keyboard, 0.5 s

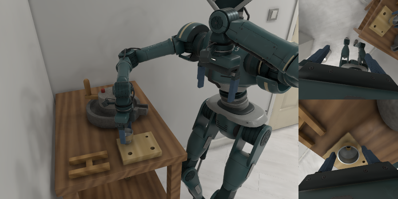R -113 600 776, -1 100 0, 19 1 98, 80. L 196 334 642, 0 100 0, -58 0 82, 110. Base. Camera 666, -1 49 87, 100 3 0

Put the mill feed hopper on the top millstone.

R> r1 x56
